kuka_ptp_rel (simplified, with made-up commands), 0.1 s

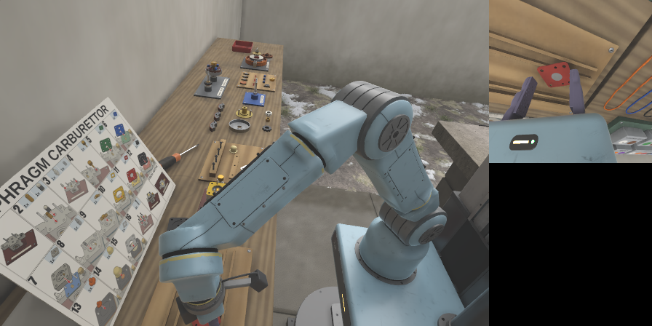R joints -28 37 9 89 -20 75 -20, 493 307 41, -18 0 -98, -55 83 10, 56. Torso joints 432. Camera 451 539 579, 5 -80 -60, -99 -13 8

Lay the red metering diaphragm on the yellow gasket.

PTP_REL {A1 0.03, A2 0.23, A3 0.00, A4 0.31, A5 0.19, A6 -0.66, A7 0.19}
